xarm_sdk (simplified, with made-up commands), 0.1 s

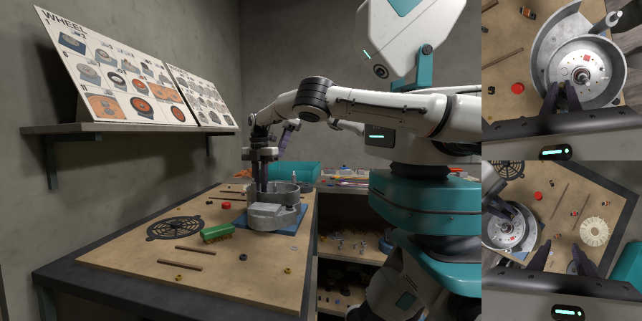R 428 -321 1063, 37 5 -93, 14 -99 0, 54. L 494 -101 941, 0 0 -100, -91 41 0, 19. Base. Camera 413 709 1153, 18 -98 -11, -98 -18 -3
right.set_servo_cartesian([428.4, -320.9, 1062.9, 179.8, -21.9, 8.2])
right.set_gripper_position(360)
left.set_servo_cartesian([493.9, -101.2, 940.7, -179.9, -0.2, -114.0])
left.set_gripper_position(126)
base.move(0.0, 0.0, 0.0)

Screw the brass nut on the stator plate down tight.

left.set_servo_cartesian([493.9, -101.1, 940.3, -179.9, -0.1, -106.5])
left.set_gripper_position(0)
